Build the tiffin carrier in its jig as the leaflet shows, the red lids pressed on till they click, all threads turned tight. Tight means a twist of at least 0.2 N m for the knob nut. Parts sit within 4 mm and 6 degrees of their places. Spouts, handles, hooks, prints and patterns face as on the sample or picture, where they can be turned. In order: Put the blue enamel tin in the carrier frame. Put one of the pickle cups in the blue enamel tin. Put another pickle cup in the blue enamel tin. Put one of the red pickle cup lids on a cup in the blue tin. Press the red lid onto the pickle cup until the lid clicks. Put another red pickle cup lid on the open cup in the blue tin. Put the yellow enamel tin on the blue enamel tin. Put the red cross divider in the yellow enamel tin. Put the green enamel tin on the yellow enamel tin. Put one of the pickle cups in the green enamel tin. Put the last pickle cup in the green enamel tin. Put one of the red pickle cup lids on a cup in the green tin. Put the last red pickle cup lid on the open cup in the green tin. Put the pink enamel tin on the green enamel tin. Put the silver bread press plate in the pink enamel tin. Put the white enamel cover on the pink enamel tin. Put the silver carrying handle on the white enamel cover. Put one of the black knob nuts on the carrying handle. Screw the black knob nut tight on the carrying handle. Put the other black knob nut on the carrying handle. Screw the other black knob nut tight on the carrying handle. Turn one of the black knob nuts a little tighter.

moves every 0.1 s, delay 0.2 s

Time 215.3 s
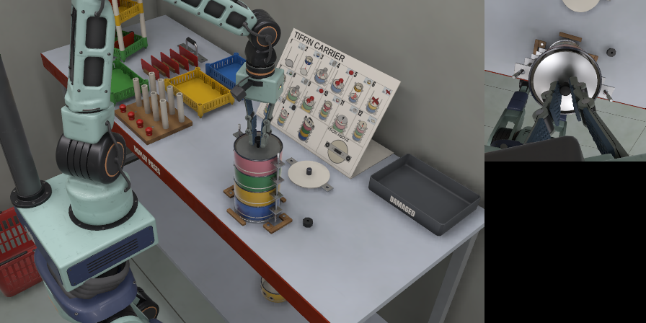C539 R510697512500600500593500464016e438583488

R500514500
R500510500
R500505500
R500502500
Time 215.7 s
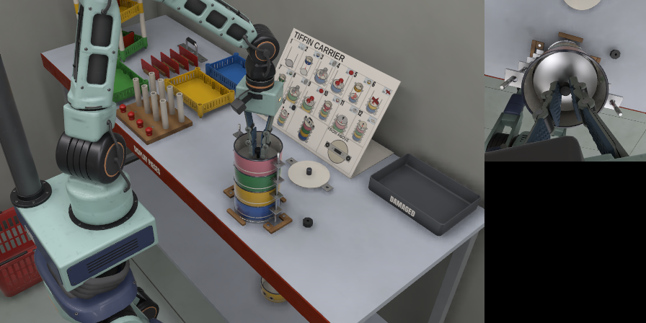C539 R510703512500600500593500463016e439584491

hold
hold
R500500500
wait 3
R500500500500500500512
hold
hold
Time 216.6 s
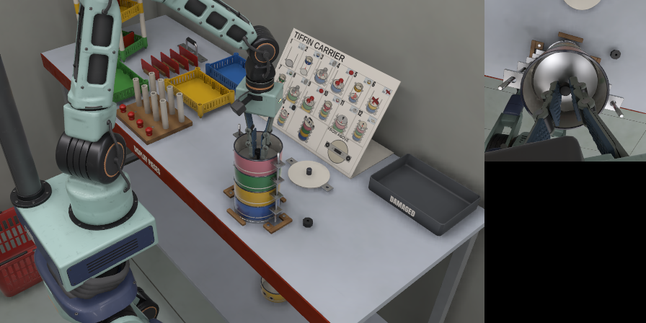C539 R510703512500600500593500464016e440584491

hold
R500497500
R500490500
R500479500
